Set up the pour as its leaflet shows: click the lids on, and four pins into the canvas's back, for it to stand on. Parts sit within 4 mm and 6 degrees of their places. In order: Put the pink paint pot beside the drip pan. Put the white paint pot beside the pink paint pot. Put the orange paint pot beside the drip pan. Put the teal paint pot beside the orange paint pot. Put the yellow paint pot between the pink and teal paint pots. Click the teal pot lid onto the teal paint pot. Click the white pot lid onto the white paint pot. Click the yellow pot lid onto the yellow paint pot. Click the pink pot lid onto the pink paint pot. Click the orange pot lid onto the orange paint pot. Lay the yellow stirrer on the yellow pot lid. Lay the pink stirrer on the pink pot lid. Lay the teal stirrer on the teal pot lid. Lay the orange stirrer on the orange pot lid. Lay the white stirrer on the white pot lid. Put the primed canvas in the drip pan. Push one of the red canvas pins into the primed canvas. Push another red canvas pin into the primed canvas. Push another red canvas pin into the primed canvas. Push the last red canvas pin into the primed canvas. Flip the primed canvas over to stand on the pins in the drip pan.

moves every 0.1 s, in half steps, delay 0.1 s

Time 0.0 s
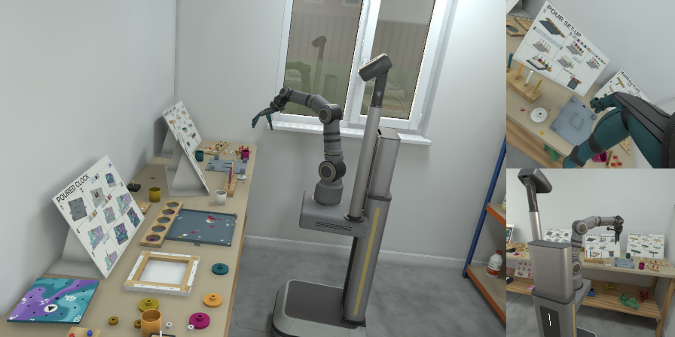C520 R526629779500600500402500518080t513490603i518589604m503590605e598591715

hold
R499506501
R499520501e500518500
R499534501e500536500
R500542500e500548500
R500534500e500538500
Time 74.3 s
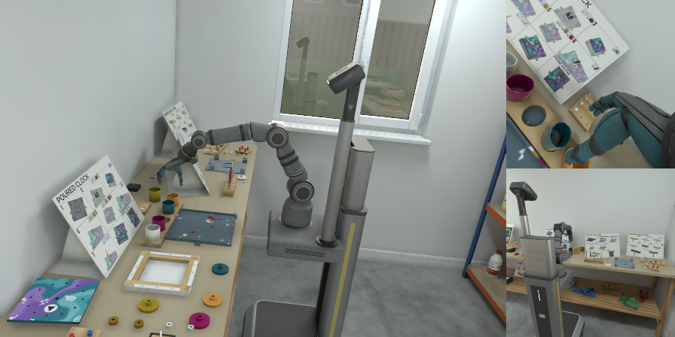C520 R431659641499600500400499497072t513497605i518582605m503581605e535604651

R581492546499544499500
R582498547499546499500
R584500546500546497500
R582502544501544499500
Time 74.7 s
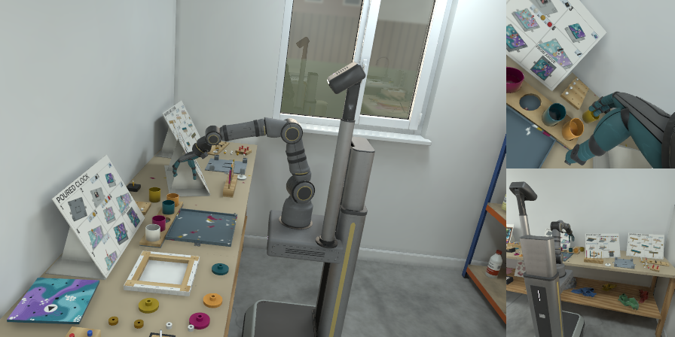C520 R445655649499600500403499523072t513497605i518582605m503581605e549598652

R582502544501544499500
R578502543501542499500
R566500538500536497500
R551502530500528497500
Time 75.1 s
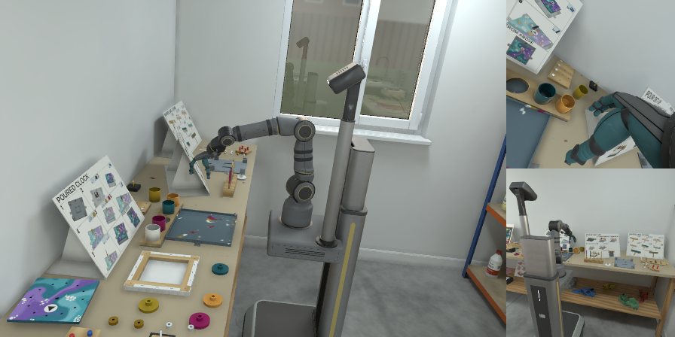C520 R460655657499600500412499548072t513497605i518582605m503581605e561596655

R529502517499518499500
hold
R503500503
R500500500501500499500
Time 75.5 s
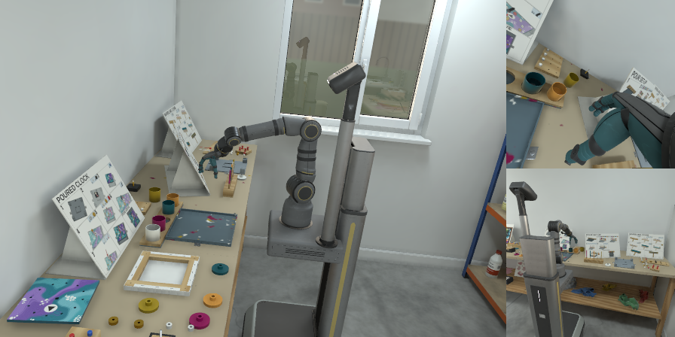C520 R466656661499600500419500559072t513497605i518582605m503581605e566596656

hold
R499500501
hold
hold
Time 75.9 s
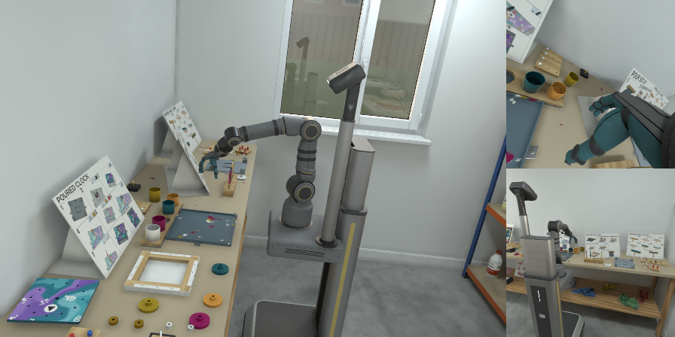C520 R467656661500600500419500559072t513497605i518582605m503581605e566596656

B504498500
B513491500
B525483501
B531478501
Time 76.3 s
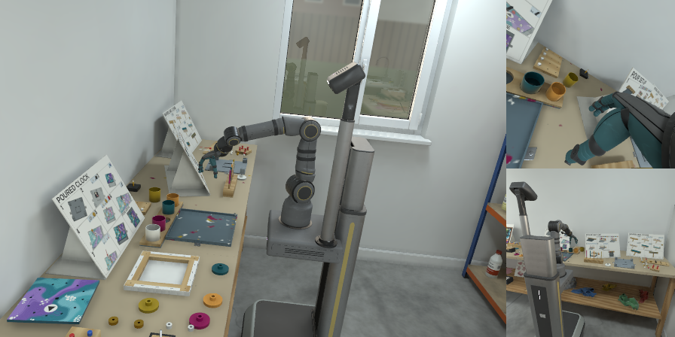C520 R464655662500600501419499559072t513497605i518582605m503581605e562596660

B527481501
B515489500
hold
hold
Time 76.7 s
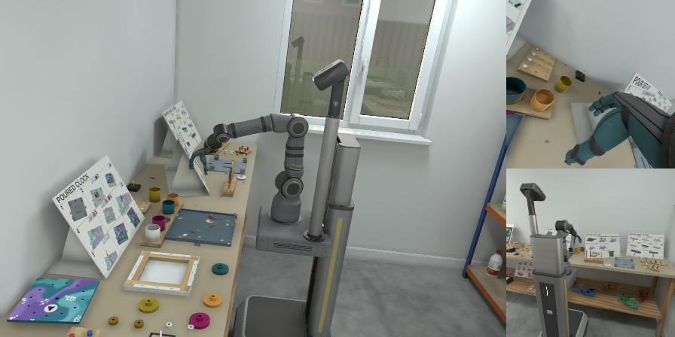C520 R455656670500600500419500559072t513497605i518582605m503581605e555596665

hold
R499500501
hold
hold
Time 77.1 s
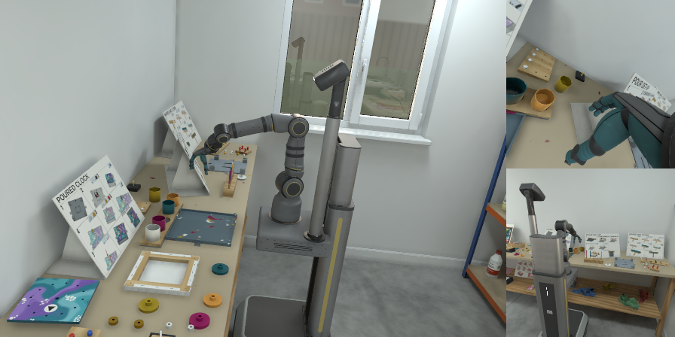C520 R455656670500600500419500559072t513497605i518582605m503581605e555596665

R465500485
R431500471
R395500454
R382500452
R373500466
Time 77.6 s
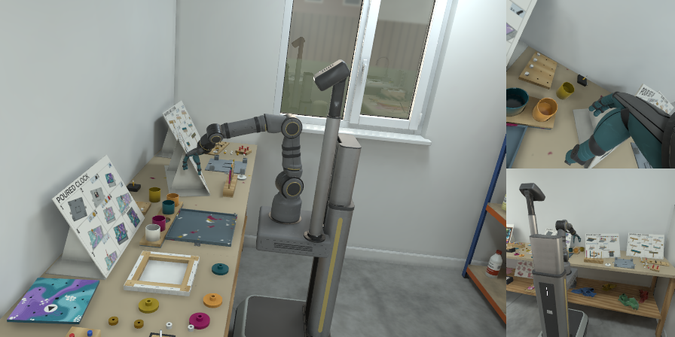C520 R443656664501600500419500559072t513497605i518582605m503581605e540598661

R367500490
R371502527499498501500
R379508554
R398534566
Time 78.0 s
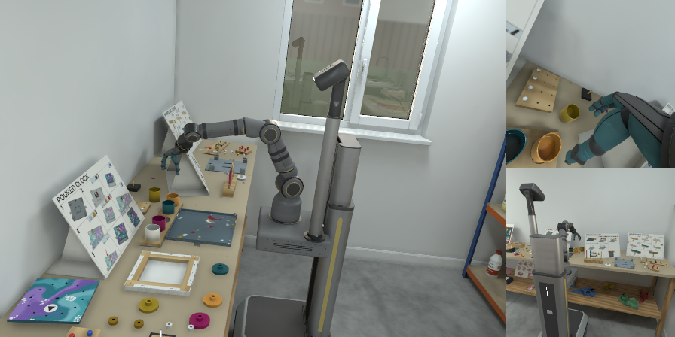C520 R421656663501600500419501559072t513497605i518582605m503581605e519607658

R417564563
R447592542
R473600524
R491584508
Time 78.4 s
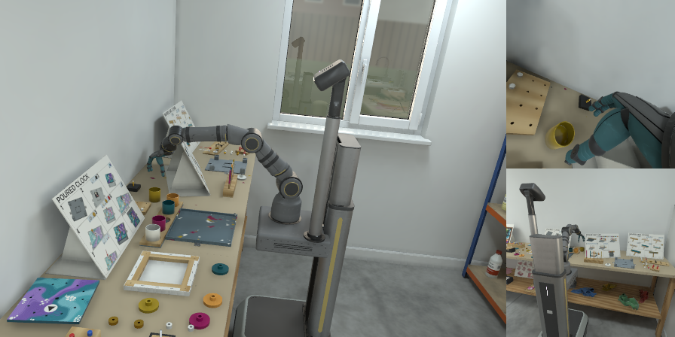C520 R407667672501600500419501558072t513497605i518582605m503581605e508616660

R498558504
R500530503
hold
hold
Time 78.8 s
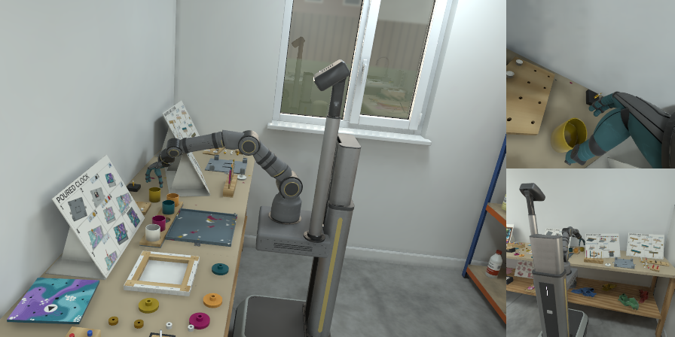C520 R406677673500600500419500558072t513497605i518582605m503581605e507617659

hold
R501520499
R504540496
R504554496
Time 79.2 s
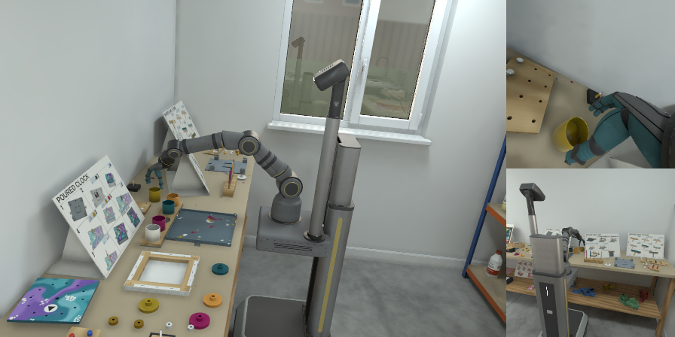C520 R407681672500600500419500558072t513497605i518582605m503581605e507618659

R501550499
R501538501
R501524501
R501512501
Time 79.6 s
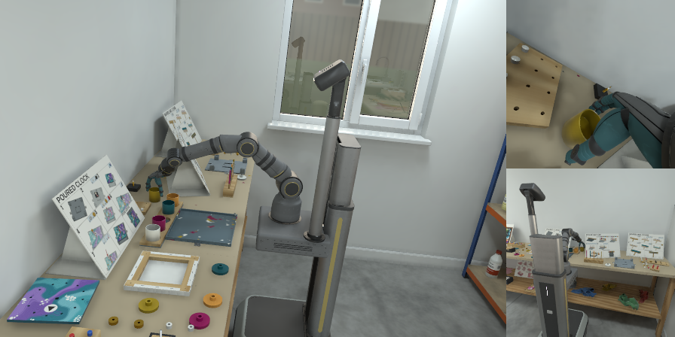C520 R407688672500600500419500558072t513497605i518582605m503581605e505619658

R500506500
hold
hold
hold
Rt500502500i500498500m500498500
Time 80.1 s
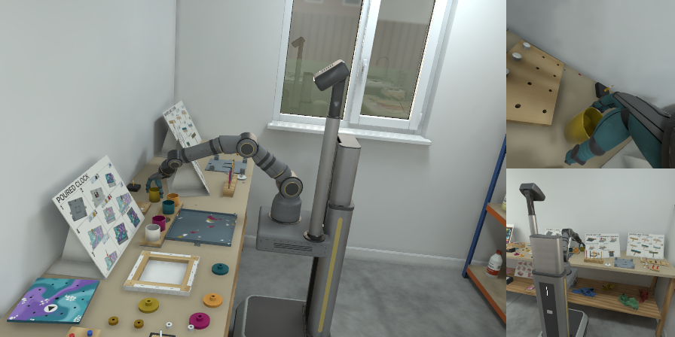C520 R407689672500600500419500558071t513497605i518581605m503581605e505619658

Rt500505500i500495500m500496500
Rm500495500
Rt500504500i500496500m500495500
Rt500504500i500496500m500495500
Rt500504500i500496500m500495500
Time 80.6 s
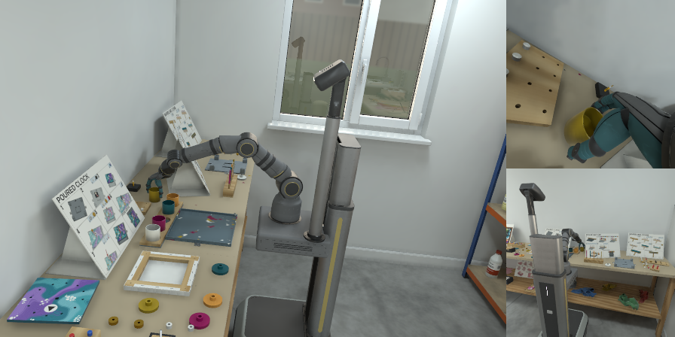C520 R407689672500600500419500558062t513502605i518576605m503576605e505619658

Rt500504500i500496500m500495500
Rt500504500i500495500m500495500
Rt500504500i500495500m500495500
Rt500504500i500495500m500495500
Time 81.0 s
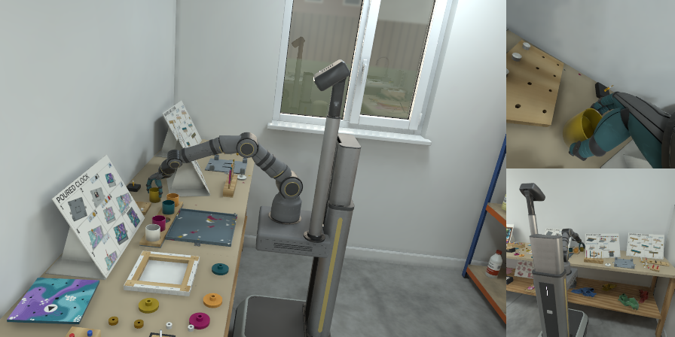C520 R407689672500600500419500558050t513507605i518570605m503570606e505619658

Rt500504500i500495500m500495500
Rt499499500i500495500m500500499
Rt500504500i500498500m500498499
Rt500513499i500494499m500496499
Rt501522497i500489498m500493499
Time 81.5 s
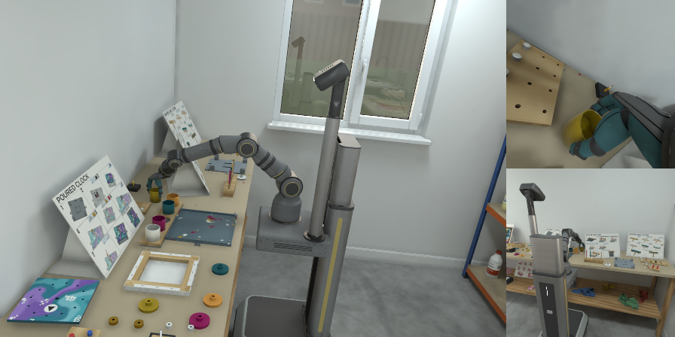C520 R407689672500600500419500558048t513507605i518567606m503567605e505619658

Rt501522497i500488498
Rt502522496i499486497m501491498
hold
Ri499486498
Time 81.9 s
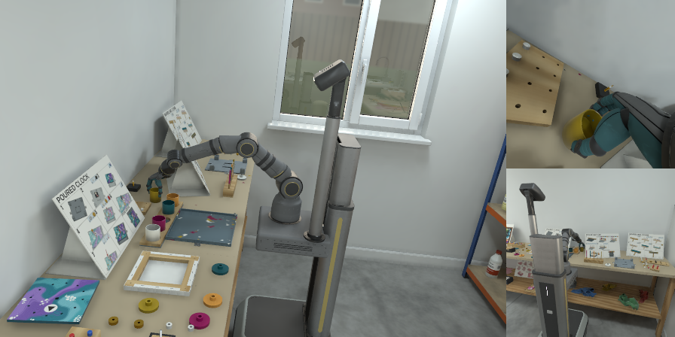C520 R407689672500600500419500558045t513509605i518566605m503567605e505619658

hold
hold
R500464503
R500430500501498501500
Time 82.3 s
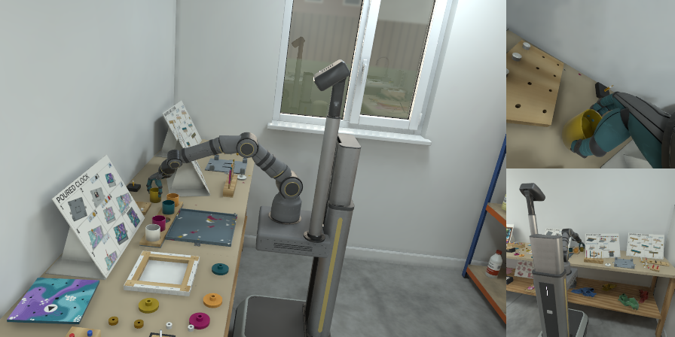C520 R407689672500600500419500558044t513509604i518566605m503567605e505619658

R503396489501494501500
R511394474500486500500
R520418450500474500500
R527452434500464500500
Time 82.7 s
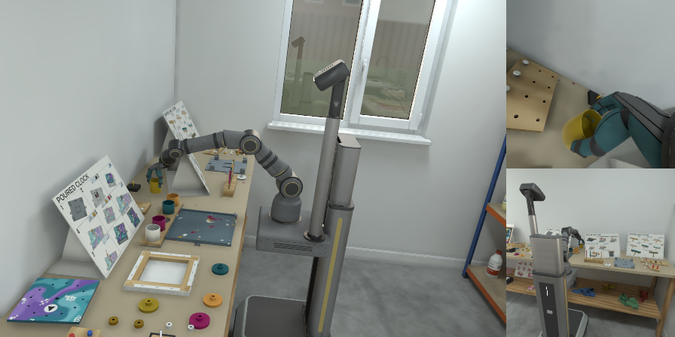C520 R408672669500600500416499554044t513509604i518566605m503567605e511614659

R531482421500458500500
R532492418499454499500
R532498415499454499500
R532498418499456499500
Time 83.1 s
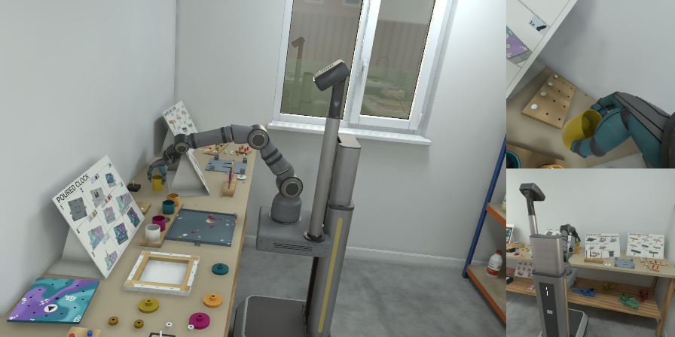C520 R413669657499600501406499534044t513509604i518566605m503567605e516609658

R532500418500456500500
R532498418500456500500
R532500418500456500500
R532500418499456499500
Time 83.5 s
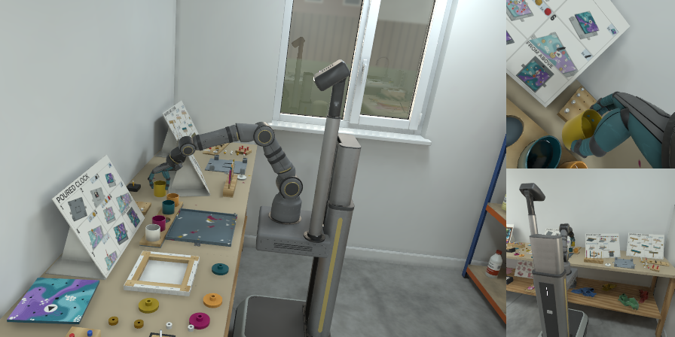C520 R419668642499600501400499507044t513509604i518566605m503567605e521606658

R530502420499456499500
R530510422499456499500
R525536435497464500500
R520560453497474500500
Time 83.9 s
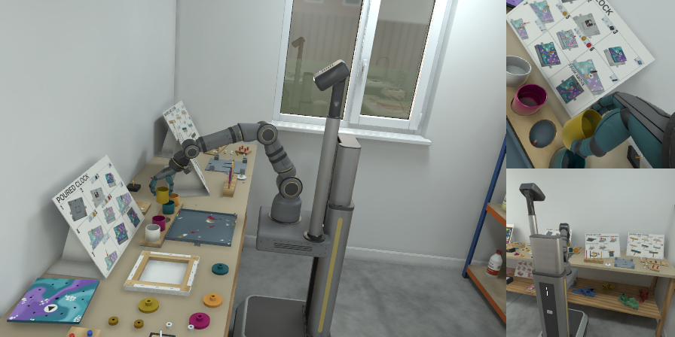C520 R424669628500600501402500480044t513509604i518566605m503567605e522605659

R510562475
R503546489500494500500
R501526499
hold
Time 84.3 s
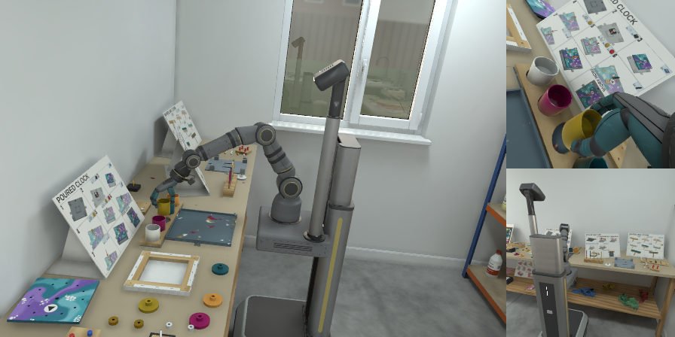C520 R427680621500600500405500469044t513509604i518566605m503567605e520607658

R500502503
hold
hold
R500516503
R500532503499500499500
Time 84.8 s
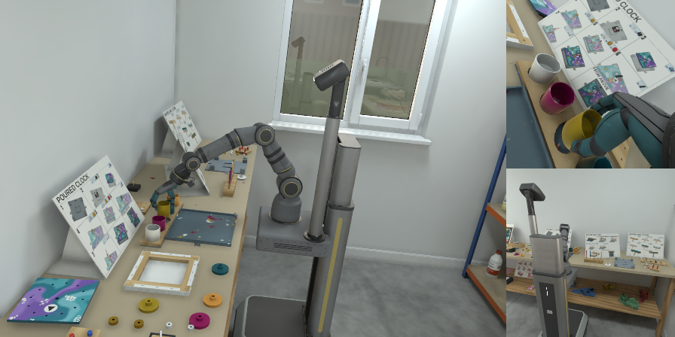C520 R427680621500600500405500468044t513509604i518566605m503567605e520607658

R500540503
R500534503
R500522503
R500514503
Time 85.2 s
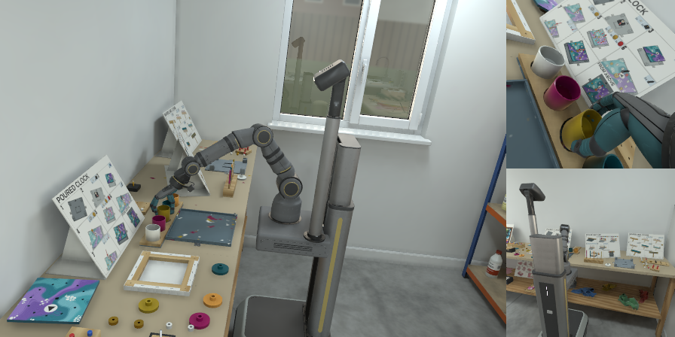C520 R427687621500600500405500468044t513509604i518566605m503567605e517608658

R500508503
hold
hold
Rt501517498i500490499m500493499
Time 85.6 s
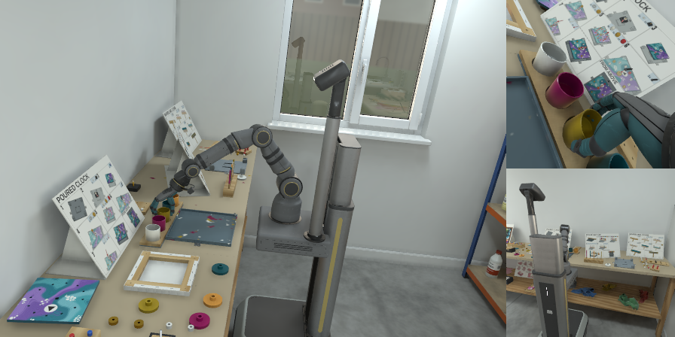C520 R427688621500600499405500468047t514508605i518567606m503567605e517608658

Rt500506500i500497500m500498500
Rt500499500i500501500m500501500
Rt500499500m500501500
Rt500498500i500502500m500502500
Rt500498500i500502500m500502500
Rt500495500i500507500m500506500
Rt499492500i500510500m500509500
Rt499494500m500508500
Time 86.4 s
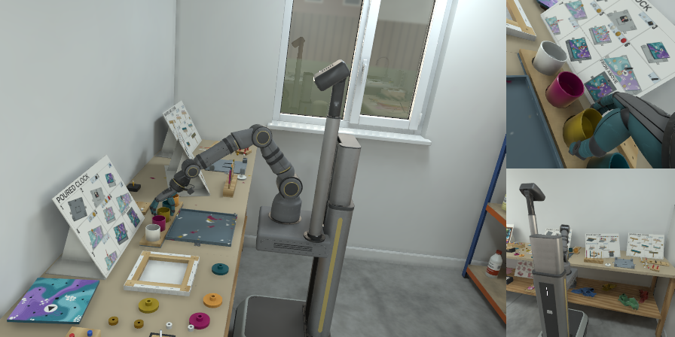C520 R427688622500600500405500469052t514505604i518570606m503570605e517608658

Rt499497500
hold
R500498500
R500496500
R500488500
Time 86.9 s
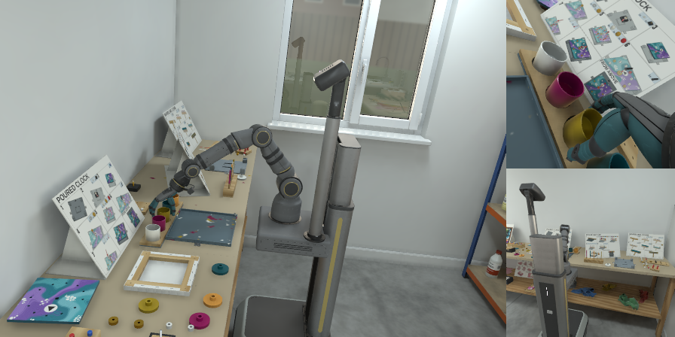C520 R427688621500600500405500468066t513500605i518579606m503578605e517608658

R501476501
R501442499
R510416491500496500500
R532424461500488500500
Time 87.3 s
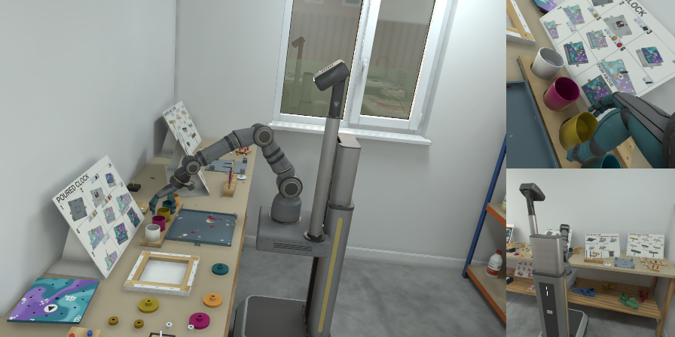C520 R427682621500600500405500469066t513500605i518579606m503578605e518607658

R561458430501480499500
R579488408501476499500
R585496400500474500500
R585498400500472500500
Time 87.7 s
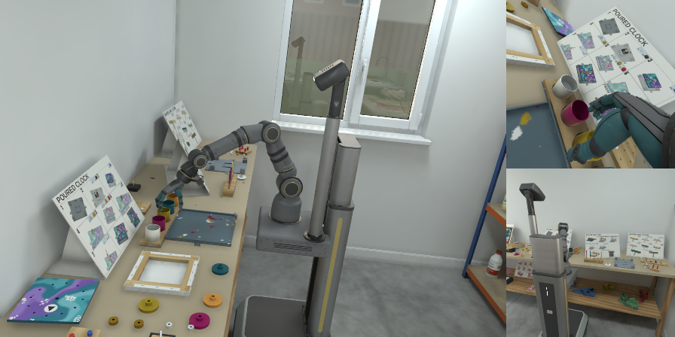C520 R437675609500600500409500458066t513500605i518579606m503578605e525604657

R585498400500472500500
R584500401500472500500
R584500401499472499500
R584500401499472499500
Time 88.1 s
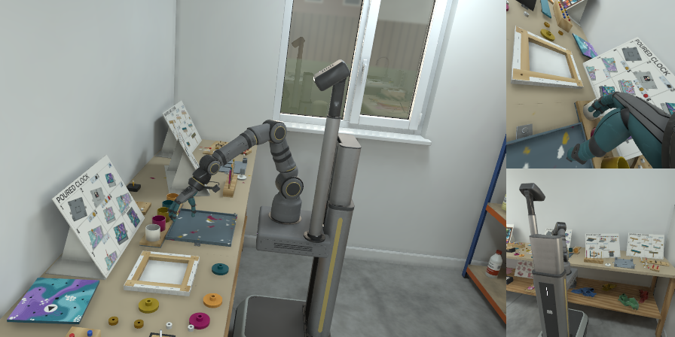C520 R454675589500600500419500441066t513500605i518579606m503578605e531601654

R584498401499474499500
R584498401500474500500
R584498401500472500500
R584500401500472500500
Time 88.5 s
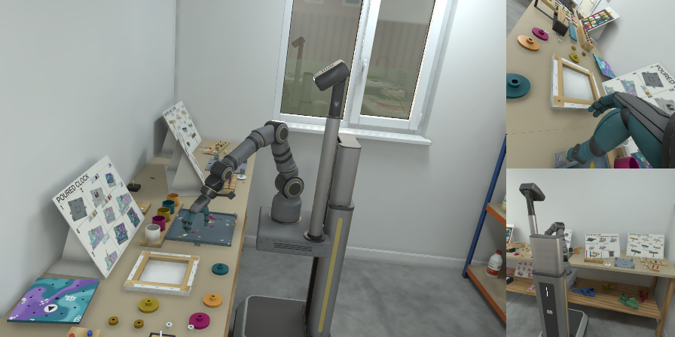C520 R468675573500600500428500430066t513500605i518579606m503578605e532602651

R585500403499472499500
R585502403500472500500
R582508406500474500500
R565534423500478500500
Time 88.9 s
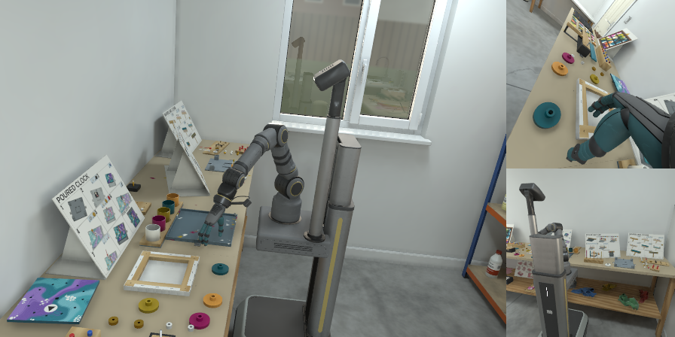C520 R483675556500600501442501419066t513500605i518579606m503578605e532603645

R547558445499486499500
R524560473499492499500
R510546491
R503524500
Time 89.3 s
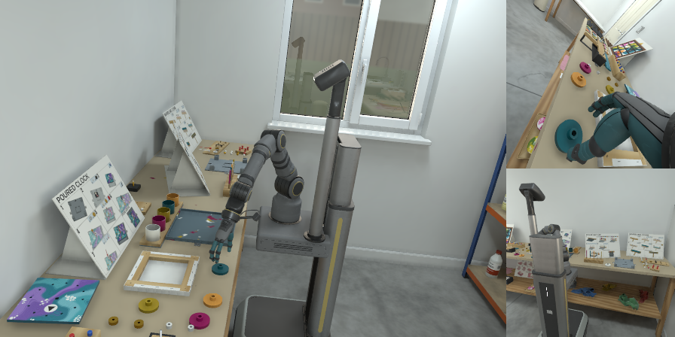C520 R491685546500600501449501414066t513500605i518579606m503578605e530607637

R499512501
hold
hold
hold
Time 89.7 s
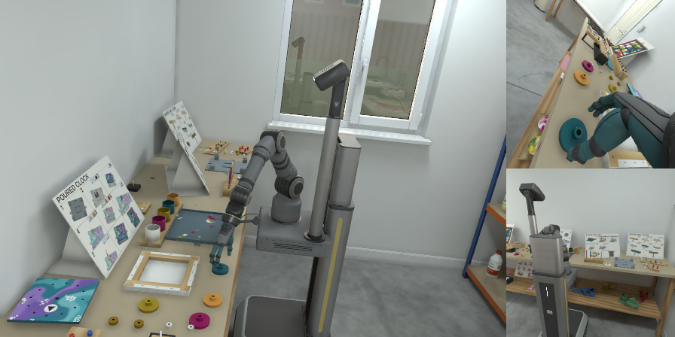C520 R491686546500600501449501414066t513500605i518579606m503578605e529608637

R496518504499500501500t500503500i499498500m500497500
R494536505t500508500i499493500m500492500
R494544505t500512500i500489500m500488500
R496532504t500512500i500489500m500488500
R499516501t500509500i500491500m500495500
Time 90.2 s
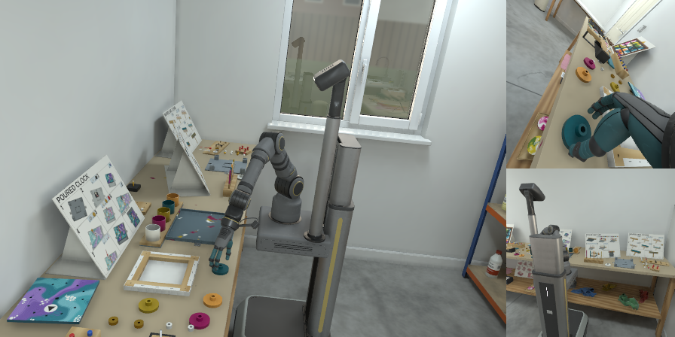C520 R490692547500600500449500414049t513508605i518571606m503569605e528609635

R499508501t500503500i500495500m500496500
Rt500499500i500499500m500499500
Rt500504499i500496499m500497499
Rt500511498i500492498m500495499
